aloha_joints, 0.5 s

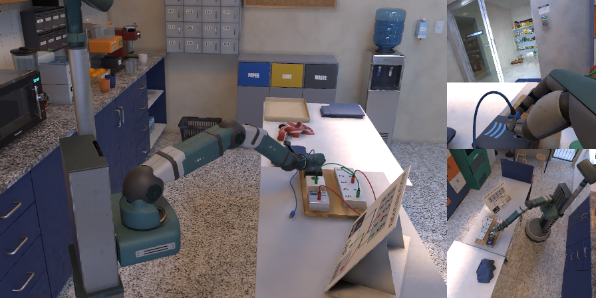R joints -18 71 56 -18 59, 865 299 92, 47 70 -55, 88 -44 19, 2, tips 17 35 124, 16 58 125, 6 46 62. Torso joints 656. Base. Camera -195 -1120 855, 38 84 -38, 91 -40 1
[-0.313, 1.233, 0.985, -0.318, 1.036, 0.02, 0.017, 0.035, 0.124, 0.016, 0.058, 0.125, 0.006, 0.046, 0.062, 0.656, 0.000, 0.000, 0.000]

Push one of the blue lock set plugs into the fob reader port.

[-0.314, 1.246, 0.975, -0.322, 1.036, 0.01, 0.018, 0.048, 0.120, 0.018, 0.045, 0.120, 0.006, 0.046, 0.062, 0.656, 0.000, 0.000, 0.000]
